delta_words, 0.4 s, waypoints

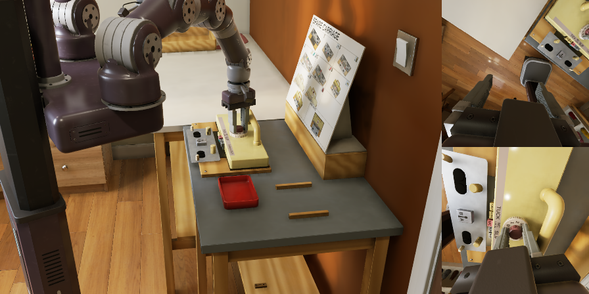R 48 619 1385, 0 100 0, 88 0 48, 31. L -233 408 1528, 0 100 0, 52 0 -85, 94. Base. Camera 688, -1 45 90, 100 1 0

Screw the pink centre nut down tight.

R left 1 near 1 tipaway 0 close 15 L right 0 B500500500
